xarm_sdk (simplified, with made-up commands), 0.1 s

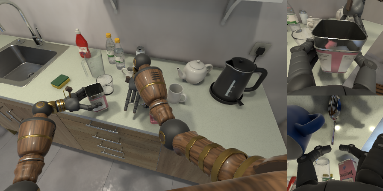R 669 -36 61, -1 22 -98, -96 27 7, 18, tips 0 -18 129, 23 103 129, 0 17 131, -23 100 131. L 663 157 98, 36 -91 -22, -93 -37 1, 74, tips 0 49 145, 23 -43 146, 0 -43 146, -23 -43 146. Camera 129 -12 679, 66 -10 -75, -15 -99 0
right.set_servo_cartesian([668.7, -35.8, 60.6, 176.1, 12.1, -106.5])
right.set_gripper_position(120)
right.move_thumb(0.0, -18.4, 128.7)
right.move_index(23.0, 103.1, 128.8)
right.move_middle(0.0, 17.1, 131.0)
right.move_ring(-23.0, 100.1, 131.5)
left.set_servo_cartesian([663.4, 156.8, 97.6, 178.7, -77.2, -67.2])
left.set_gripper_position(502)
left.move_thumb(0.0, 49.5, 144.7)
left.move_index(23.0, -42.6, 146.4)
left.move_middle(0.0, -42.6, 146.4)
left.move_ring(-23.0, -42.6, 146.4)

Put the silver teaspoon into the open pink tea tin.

right.set_servo_cartesian([668.2, -35.3, 59.0, 176.1, 11.9, -106.5])
right.set_gripper_position(119)
right.move_thumb(0.0, -18.3, 128.7)
right.move_index(23.0, 103.1, 128.9)
right.move_middle(0.0, 16.9, 131.1)
right.move_ring(-23.0, 103.3, 128.3)
left.set_servo_cartesian([662.9, 157.0, 98.2, 178.5, -77.2, -67.1])
left.set_gripper_position(401)
left.move_thumb(0.0, 14.9, 138.8)
left.move_index(23.0, -22.6, 143.7)
left.move_middle(0.0, -22.6, 143.7)
left.move_ring(-23.0, -22.6, 143.7)
